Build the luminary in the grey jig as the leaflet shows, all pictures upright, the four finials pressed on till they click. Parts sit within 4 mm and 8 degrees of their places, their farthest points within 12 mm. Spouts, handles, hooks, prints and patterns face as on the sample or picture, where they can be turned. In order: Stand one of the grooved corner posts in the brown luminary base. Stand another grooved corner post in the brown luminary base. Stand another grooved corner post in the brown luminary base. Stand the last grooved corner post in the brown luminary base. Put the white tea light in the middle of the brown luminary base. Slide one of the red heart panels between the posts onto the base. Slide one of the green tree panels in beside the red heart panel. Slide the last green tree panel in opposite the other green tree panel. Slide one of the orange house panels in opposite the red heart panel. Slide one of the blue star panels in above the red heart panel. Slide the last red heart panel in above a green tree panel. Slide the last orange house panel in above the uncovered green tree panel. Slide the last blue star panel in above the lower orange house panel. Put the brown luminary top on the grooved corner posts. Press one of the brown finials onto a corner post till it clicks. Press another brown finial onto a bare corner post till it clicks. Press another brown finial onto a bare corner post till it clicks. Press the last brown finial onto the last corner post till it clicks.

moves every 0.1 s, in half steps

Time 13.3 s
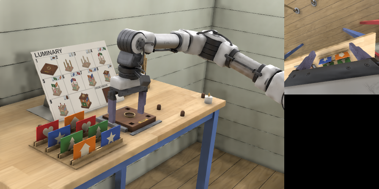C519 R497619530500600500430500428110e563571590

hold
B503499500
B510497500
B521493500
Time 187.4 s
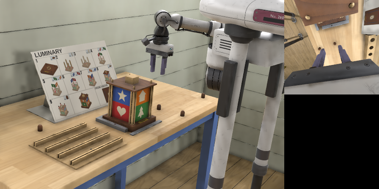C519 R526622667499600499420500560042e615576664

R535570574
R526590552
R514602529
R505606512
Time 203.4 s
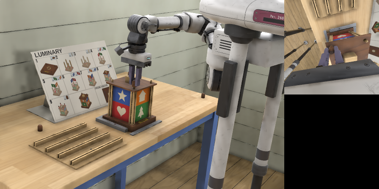C519 R501621616500600500420500560018e574566669

R500516500
R500516500
R500516500
hold
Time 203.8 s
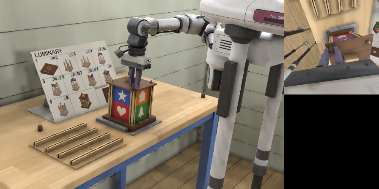C519 R501623616500600500420500560018e574567669

hold
R500506500
R501502501
hold
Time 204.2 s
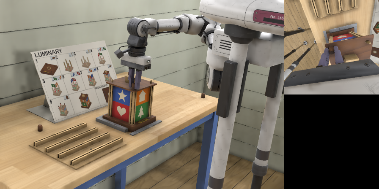C519 R501623616500600500420500560018e574567669

hold
R500500500
hold
R500500500500500500509
R500496500
R500492500
R500492500
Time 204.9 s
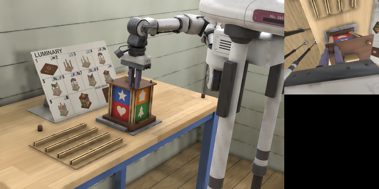C519 R501623616500600500420500560019e574567669

hold
R500496500500500500509
hold
hold
hold
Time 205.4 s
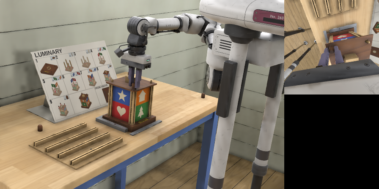C519 R501622616500600500420500560019e574567669

R500500500500500500511
hold
hold
hold
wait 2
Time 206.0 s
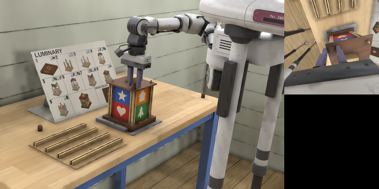C519 R501622616500600500420500560030e574567669

R500486500
R500468500500500500512
R500446500
R496436499
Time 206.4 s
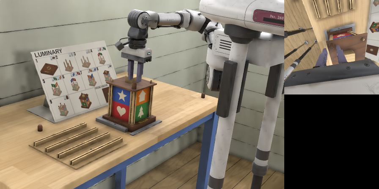C519 R501614616500600500420500560030e575564668

R481452497
R461484492
R437518487
R418540483
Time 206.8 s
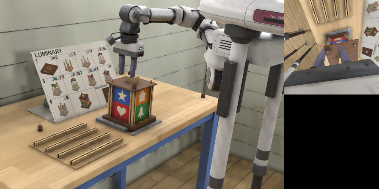C519 R491612614500600500420500560042e567561667

R408550483
R404554481
R403554483
R403554483
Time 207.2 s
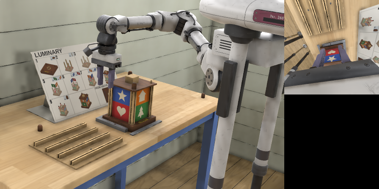C519 R471623611501600500420501560042e547565663

R403554483
R403554480
R403554480
R401554482
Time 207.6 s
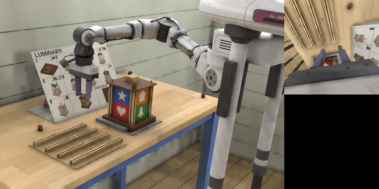C519 R451635607501600500420501560042e529571656

R403554483
R403556483
R404556481
R403554480
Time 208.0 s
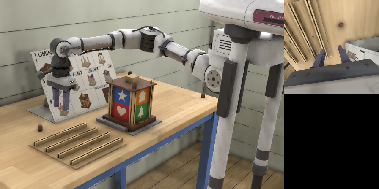C519 R431646603501600500420501560042e513580644

R406552483
R414548485500500503500
R436536488
R458524492
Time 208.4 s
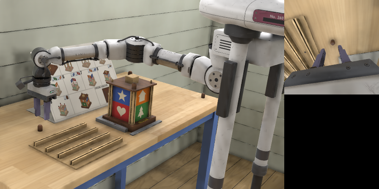C519 R415655600501600500420501560042e501588630

R480512498
hold
hold
hold
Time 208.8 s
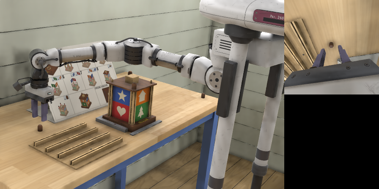C519 R413656600500600500420500560042e499589627

R500510500
R503522500
R503538500
R501546501
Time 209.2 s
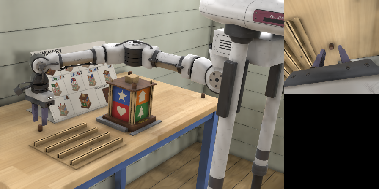C519 R414661600500600500420500560042e499592628

R500540500
R500528500
R500512500
R500504500
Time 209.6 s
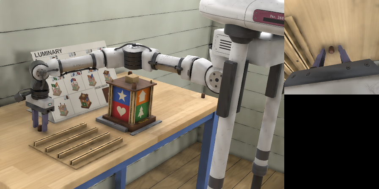C519 R414666600500600500420500560042e499595628

hold
R500500500500500500460
R500500500500500500460
R500500500500500500460
hold
R500500500500500500472
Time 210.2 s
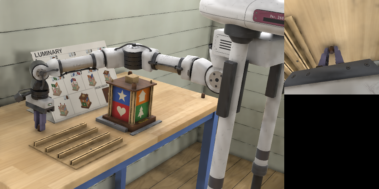C519 R414666600500600500420500560019e499595628

hold
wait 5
R500488500
R500470500
R506446503
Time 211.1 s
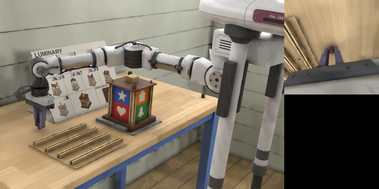C519 R414662600500600500420500560018e499593628

R515430508
R538430520
R560440532
R576446541
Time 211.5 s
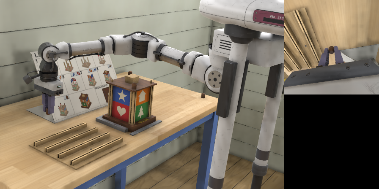C519 R423649605499600500420499560018e506585637

R582448543
R585448543
R583448545
R583448545
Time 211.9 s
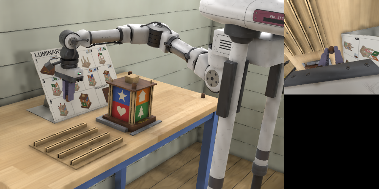C519 R440637614499600500420499560018e521576651

R583448545
R583448545
R583448545
R583448545
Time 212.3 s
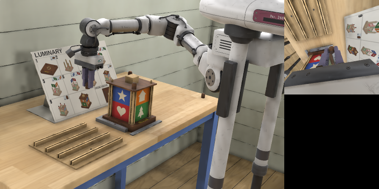C519 R458626623499600500420499560018e538569660

R583446545
R582448543
R579450541
R567464536
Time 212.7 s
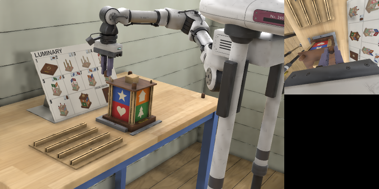C519 R475616632499600500420499560018e557564666

R553480528
R531502517
R515518508
hold
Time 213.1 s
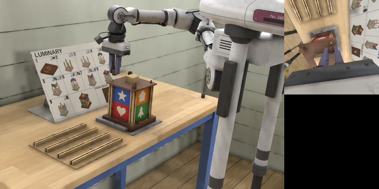C519 R481616635500600500420500560018e565564667

R501506501
hold
hold
R494506495
R489510488
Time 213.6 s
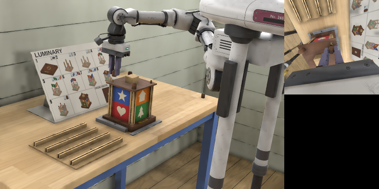C519 R480617635500600500420500560018e565564667

R491512489
R495514493
R499514499
R500516500
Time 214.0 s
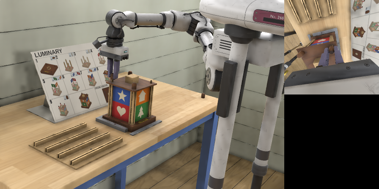C519 R479620634500600500420500560018e563565667

R500516500
R500516500
R500516500
R500516500
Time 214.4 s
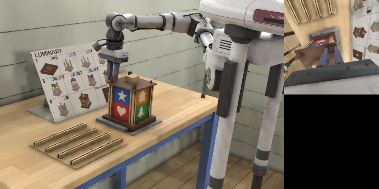C519 R479623633499600500420499560018e563567668

R500516500
hold
R500508500
R500502500
hold
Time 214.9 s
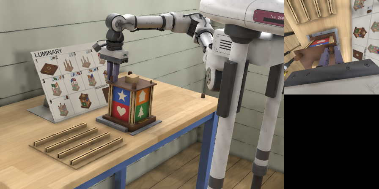C519 R479623633499600500420500560018e563567668

hold
hold
R500498500500500500509
R500494500
R501494501
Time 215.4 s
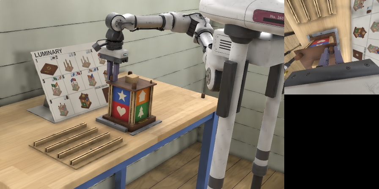C519 R479622633499600500420500560018e563567668

R501496501
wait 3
R500500500500500500509
hold
hold
R500504500500500500490
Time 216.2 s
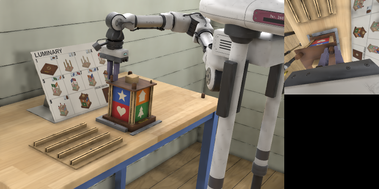C519 R479622634499600500420500560019e563566668

R500508500500500500510
R500506500500500500508
hold
hold
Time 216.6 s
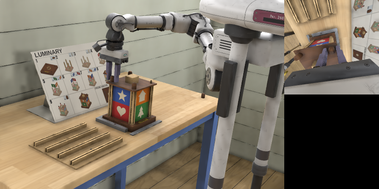C519 R479623634499600500420500560029e563567668

hold
R501490499
R501478499
R499470499
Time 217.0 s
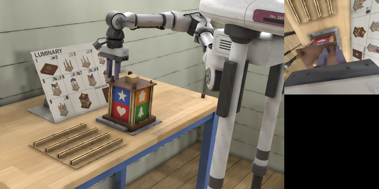C519 R479620633499600500420500560027e563566668

R497472500
R497484500
hold
R500500500
R500500500500500500473
hold
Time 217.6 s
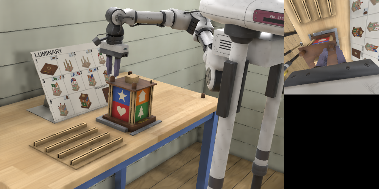C519 R479617633499600500420500560027e563564667

hold
hold
hold
hold
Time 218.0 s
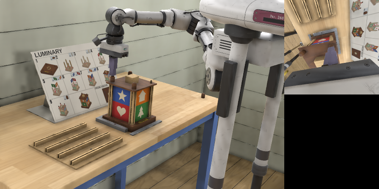C519 R479617633499600500420500560000e563564667

R500504500
R500514500
R500522500
R500530500
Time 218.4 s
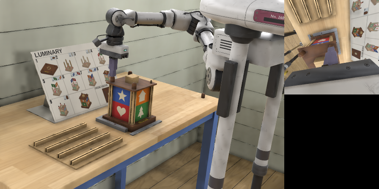C519 R479618633499600500420499560000e563565667

R500534500
R500534503
R500528503
R499520504
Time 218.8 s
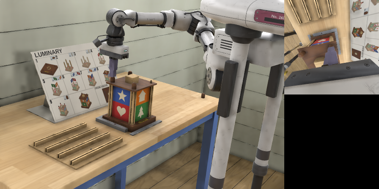C519 R479618633499600500420499560000e563565667

R499510504
R499502501
R500498500499500499528
hold
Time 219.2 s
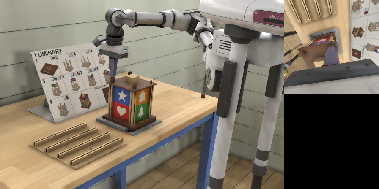C519 R479618633500600499420500560000e563565667

R500498500
hold
hold
hold
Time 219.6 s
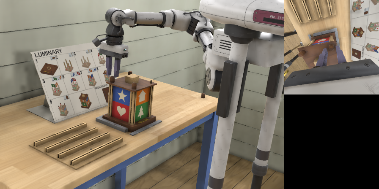C519 R479618633500600499420500560028e563565667

R500506500
R500518500
R500526500
R500524500
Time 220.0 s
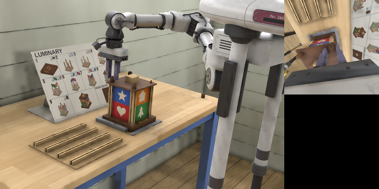C519 R479622633500600499420500560028e562566668

R500514500
R500506500
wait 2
R500500500500500500472
hold
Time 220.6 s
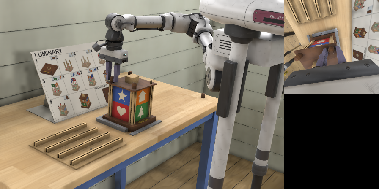C519 R479623633500600499420500560028e562567668

hold
hold
hold
hold
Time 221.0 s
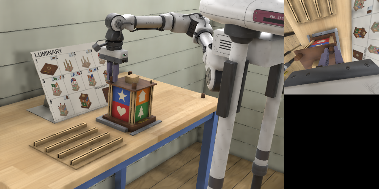C519 R479623633500600499420500560018e562567668

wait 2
R500496500500500500509
R500494500
R500494500
hold
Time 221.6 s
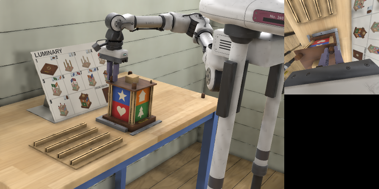C519 R479623633500600499420500560018e562567668

R500496500500500500509
hold
hold
hold
R500498500501500501511
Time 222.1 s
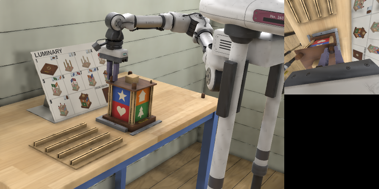C519 R479622633500600499420500560026e562567668

hold
hold
hold
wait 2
R500486500
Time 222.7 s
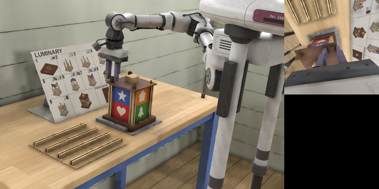C519 R479622633499600500420500560030e563566668

R500468500500500500512
R500440500
R501422501
R512424508
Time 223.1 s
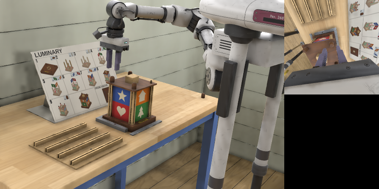C519 R479609634499600500420499560038e563562666

R524444518
R543480539
R561512555
R573532562
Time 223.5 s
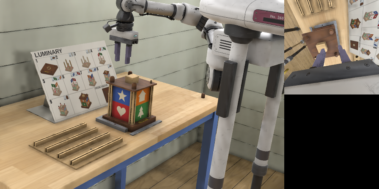C519 R489606642499600500420499560042e573561667

R576536565
R577538566
R577538566
R577540566
